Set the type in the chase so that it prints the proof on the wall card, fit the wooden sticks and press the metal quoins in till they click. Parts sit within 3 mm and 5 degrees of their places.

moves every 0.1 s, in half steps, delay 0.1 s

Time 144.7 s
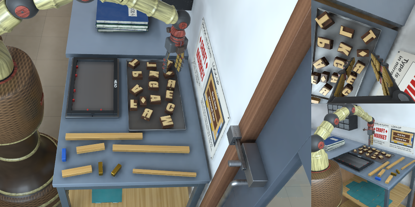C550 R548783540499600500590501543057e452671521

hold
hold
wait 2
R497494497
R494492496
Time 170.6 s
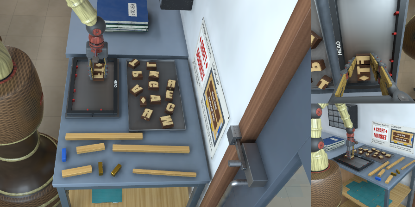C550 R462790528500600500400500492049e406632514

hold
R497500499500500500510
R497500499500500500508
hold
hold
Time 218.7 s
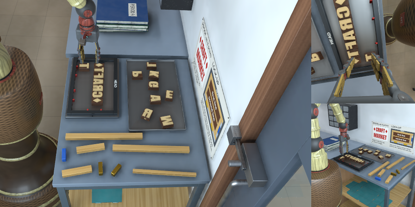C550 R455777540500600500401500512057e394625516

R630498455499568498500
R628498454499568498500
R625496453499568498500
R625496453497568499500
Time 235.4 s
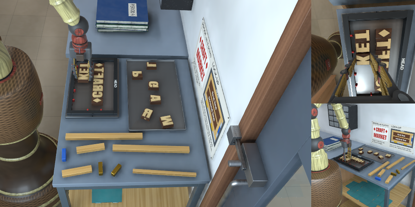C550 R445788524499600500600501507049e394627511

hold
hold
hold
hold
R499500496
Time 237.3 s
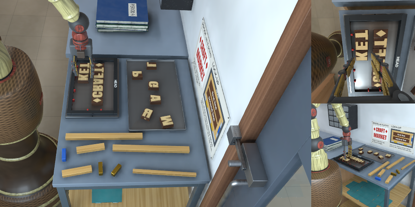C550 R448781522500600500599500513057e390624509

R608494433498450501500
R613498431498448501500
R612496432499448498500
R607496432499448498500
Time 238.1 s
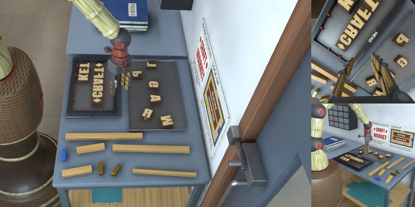C550 R492778496499600501568500574057e416635499

R603502437497454497500
R592508443499464498500
R577516453499476498500
R557520464
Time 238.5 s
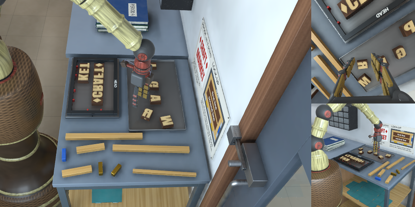C550 R516779482499600501538500592057e433648491

R539518478499496496500
R523512487
R510504492
R505500496
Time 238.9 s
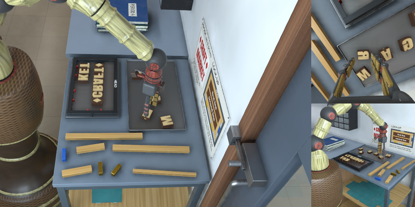C550 R523783477499600500535500594057e437652490

hold
hold
R498498501
hold
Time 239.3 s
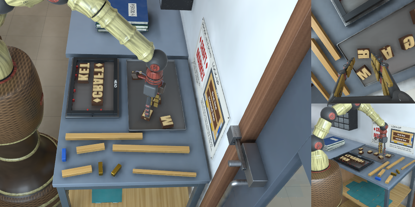C550 R524784477500600500535500594057e438653489

hold
hold
hold
R497496503
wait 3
R489510504
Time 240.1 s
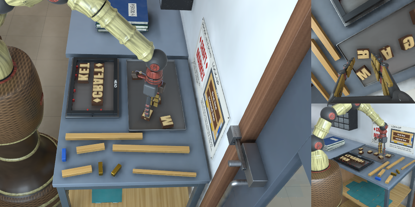C550 R524784477500600500535500594057e437653489

R480526509500498500500
R482536509
R493532505
R498520501
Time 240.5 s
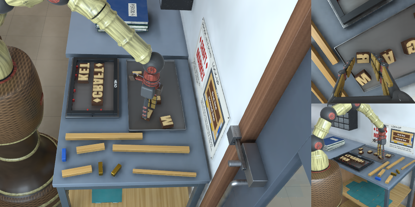C550 R522789479500600500534500594057e438654490

hold
R497496499
hold
hold
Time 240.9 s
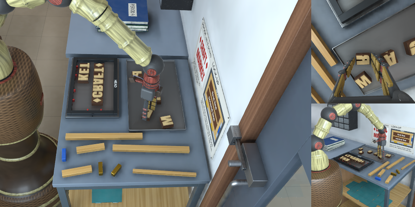C550 R522791478500600500534500594057e439656490

hold
R498498501500500500483
R498496501
hold
hold
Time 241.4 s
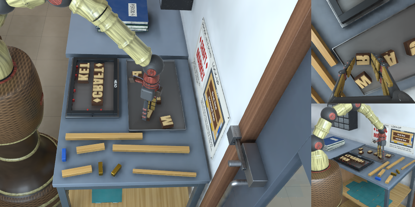C550 R522791478500600500534500594054e439656490

hold
hold
hold
hold
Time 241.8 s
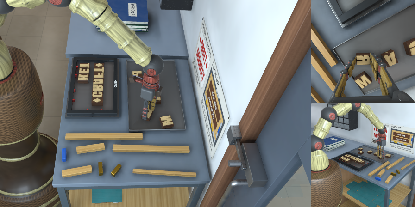C550 R522791479500600500534500594049e439656490

R498486501
R498464501
R489438504500506500500
R468422512500514500500
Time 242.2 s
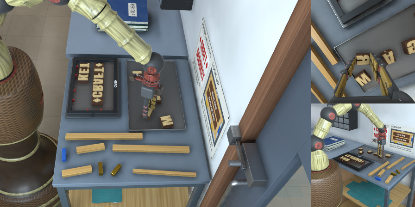C550 R522787479500600500535500594049e438654490

R439430524500528500500
R403458537500546500500
R379486548501558502500
R372496551501562502500
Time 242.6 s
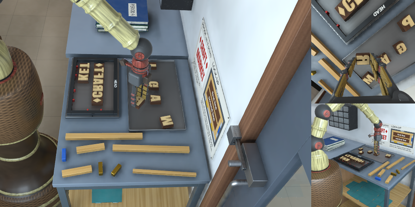C550 R507776484501600500557500582049e426641493

R373498550501562502500
R373498548501562502500
R373500548503562503500
R373498548503562503500
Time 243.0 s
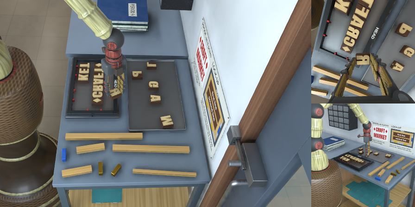C550 R481776494501600499587500550049e409631498

R378500546501558502500
R388504543501548502500
R405510537501534502500
R423514528503518501500
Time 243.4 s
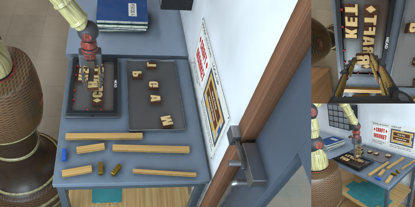C550 R457777504501600499599499514049e393625502

R447514519503508501500
R465510510
R481504505
R490500502
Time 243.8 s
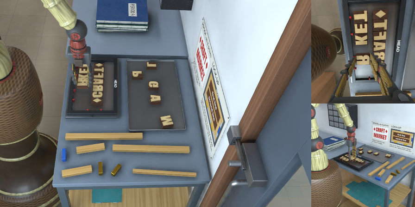C550 R447780508500600500600500508049e388623504

R494498500
hold
Re522494503
hold
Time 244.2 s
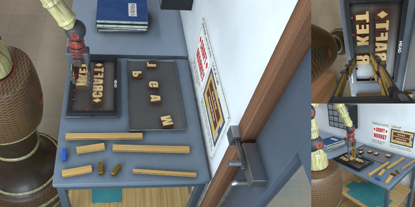C550 R446780508500600500600500508049e387623504

R499498498
hold
hold
hold
hold
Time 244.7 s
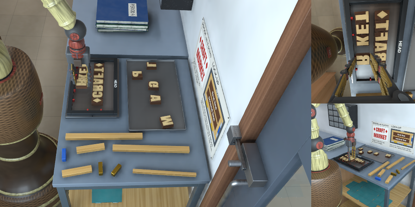C550 R446780508500600500600500508049e388623504

hold
R499498496
hold
hold
hold
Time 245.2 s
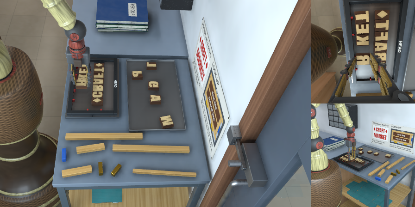C550 R446780508500600500600500508049e389623504

R499518498
R501536497
R499544496
R499532496
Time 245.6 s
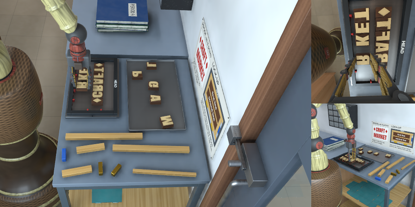C550 R447785508500600500600500508049e392625504

R497516499
R497502499
hold
R497500499500500500500
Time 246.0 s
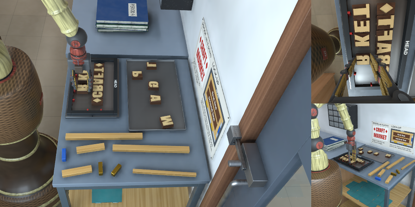C550 R447789508500600500600500508049e396627504

hold
hold
R497500499500500500510
R497500499500500500508
hold
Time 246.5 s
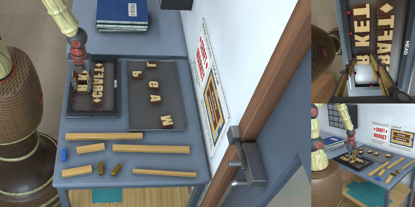C550 R447789508500600500600500508049e396627504

hold
hold
R499496498
R499492496
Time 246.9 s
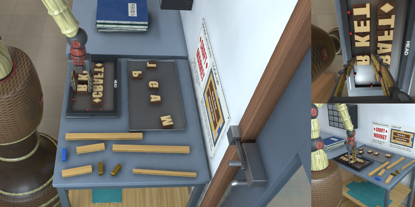C550 R446789508500600500600500508057e396627504

R499474496
R503454497
R532442495
R567446491
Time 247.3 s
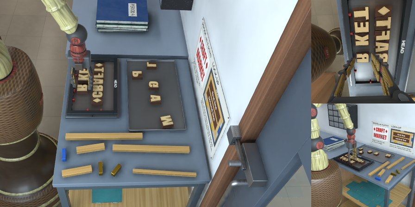C550 R447783507500600500600500508057e393625504

R603466486
R626488484
R636498481
R634498481
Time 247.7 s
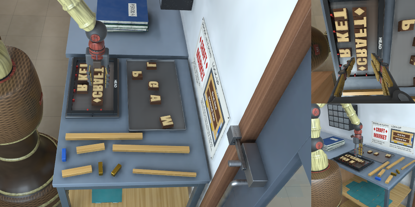C550 R470778505499600500600501508057e400626503

R630494483
R630494483
R632496482
R632498482
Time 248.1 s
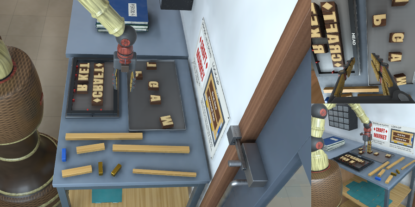C550 R497778502499600500600501508057e418635502

R624504483
R610508486
R587516488
R565518491
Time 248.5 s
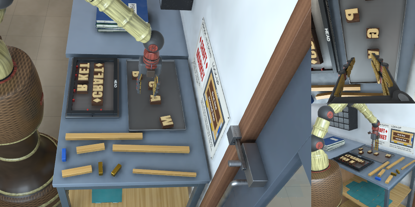C550 R524780499498600500600502508057e437650500

R540516494
R522508496
R509504497
R504500499
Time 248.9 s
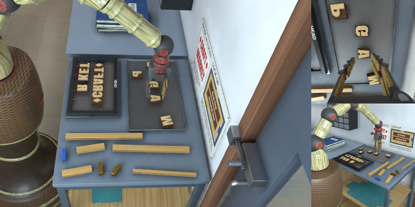C550 R530783498499600500600501508057e441655499

hold
hold
hold
R498512511500498500500
R495526521
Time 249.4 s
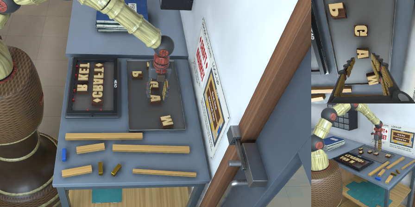C550 R531784498500600500600500508057e442656500

R496538518500498500500
R498532507
R498520501
R497504499
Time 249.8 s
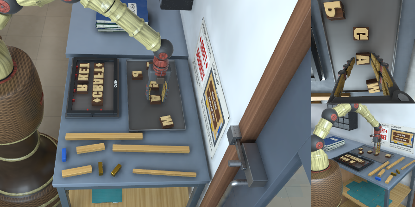C550 R531791501499600500600501509057e444660501

hold
hold
hold
hold
R497498499500500500483
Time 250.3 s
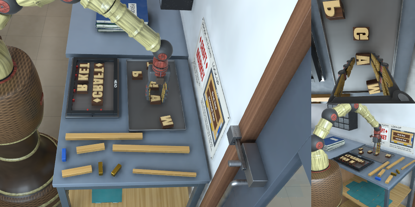C550 R530791501500600500600500509057e444660501

hold
R497496499
hold
hold
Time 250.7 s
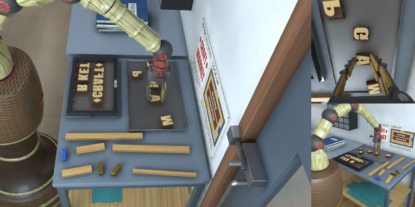C550 R530791501500600500600500509049e444660501

hold
hold
hold
R497484499
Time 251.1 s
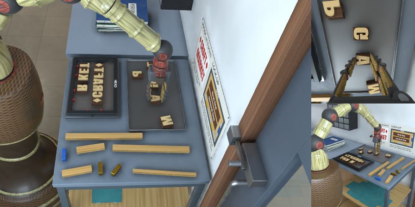C550 R531791501500600500600500509049e444660501

R497462499
R487438498
R465422498
R430432495
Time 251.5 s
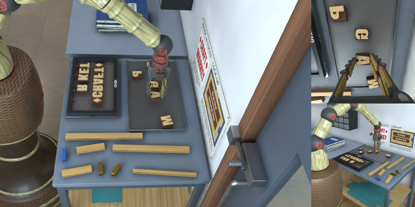C550 R529783501500600500600500509049e441656501

R394458494
R369486492
R361496493
R363498492
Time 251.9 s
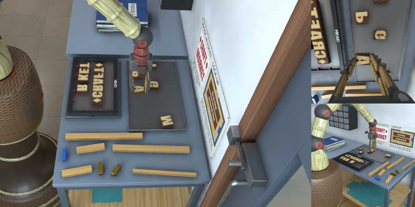C550 R507776500501600500600499509049e426641501

R361500491501502502500
R361500491
R361498491
R367498491
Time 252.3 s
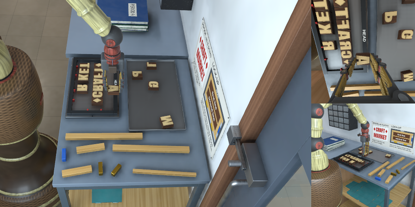C550 R479776498501600500600499508049e409630500

R374504492
R394510494
R415516495
R441514496
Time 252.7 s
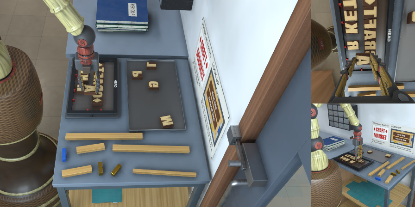C550 R455778497501600500600499508049e393624500

R463510496
R480504497
R487502498
hold
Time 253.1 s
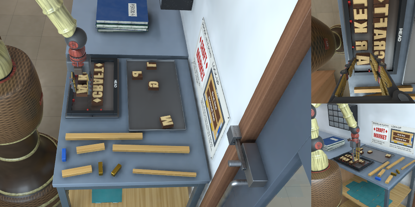C550 R448780496500600500600500508049e389623500

hold
hold
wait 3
R497510499
R498524501
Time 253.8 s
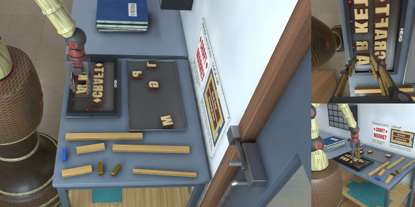C550 R448780496500600500600500508049e389623500

R499532503
R499532503
R495524504
R492516503
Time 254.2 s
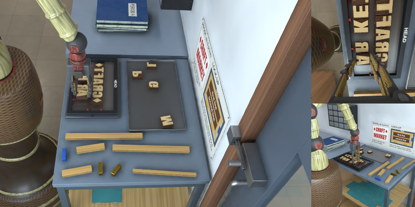C550 R448787497500600500600500508049e395626500

R494506502
hold
hold
hold
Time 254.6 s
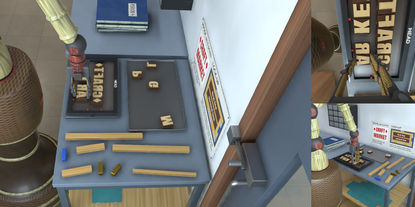C550 R447789497500600500600500509049e396628500

R499500498500502500510
R497500499500502500508
hold
hold
hold
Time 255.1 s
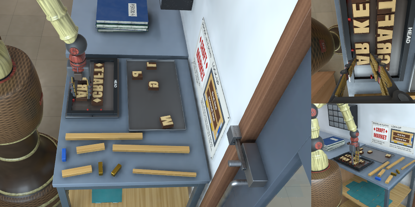C550 R447789497499600500600501508050e397628500

hold
R499496498
hold
R499486498
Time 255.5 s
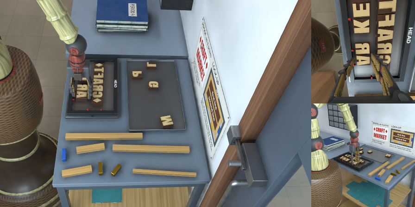C550 R447789497500600500600500508057e397628500

R497466499
R511448496500498500500
R532438488500496500500
R567448478500496500500
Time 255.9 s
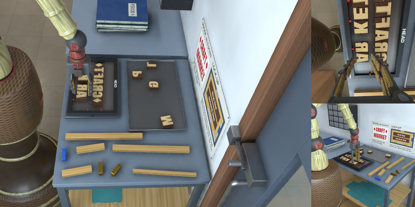C550 R449782497500600500600500509057e392625500

R597472467500494500500
R615492460501492502500
R621498458500492500500
R620496461499492498500
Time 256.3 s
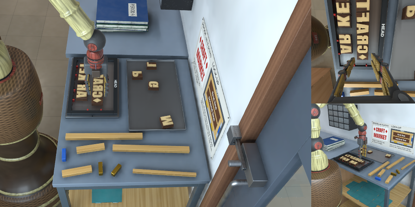C550 R469777491499600500599501513057e400627497

R618496462499492498500
R617494460499492498500
R620496461499492498500
R620496461499490496500
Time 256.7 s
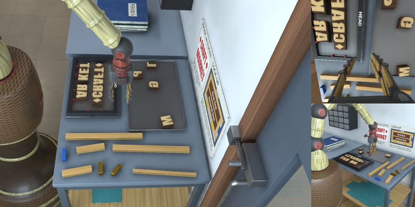C550 R494777483498600500598501519057e416635493

R620498461499490496500
R618496462499492498500
R616496462499492498500
R610502464
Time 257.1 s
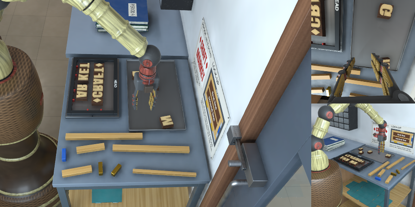C550 R519777475498600500597502525057e432646489

R599510468499494496500
R580518475
R559520481
R538518488
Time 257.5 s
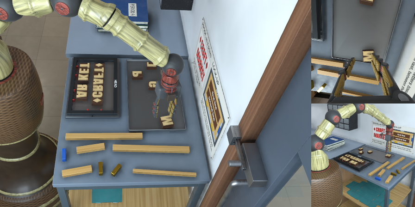C550 R539781469499600500596501528057e445661485

R521510494
R510504498
R504502499
hold
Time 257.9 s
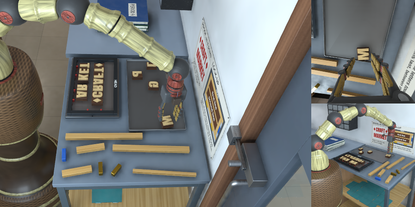C550 R544783467499600500596501528057e449668484

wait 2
R498496501
hold
R496504508
R490520519500498500500
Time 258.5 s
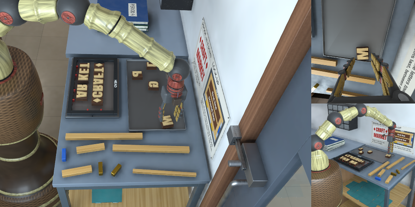C550 R544784467500600500596500528057e449668484

R489532521
R493534511
R497526503
hold
